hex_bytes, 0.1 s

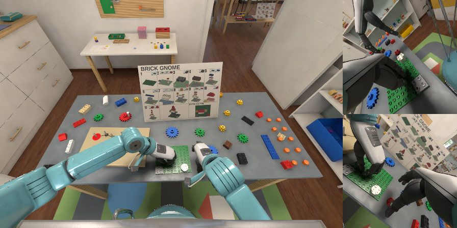R 105 544 191, 0 100 0, -6 0 100, 86, tips 15 -4 125, 24 97 126, 6 98 126. L -23 609 213, 2 100 1, -100 2 -6, 4, tips 15 -38 124, 24 -56 125, 6 -56 125. Base. Head 0 52. Camera 633, 0 78 62, 100 0 0

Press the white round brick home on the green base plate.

8008008008008008004678008008007FD7DB8058007C9800800800800800800800DF37FD80E808800800800800800800800800800800800
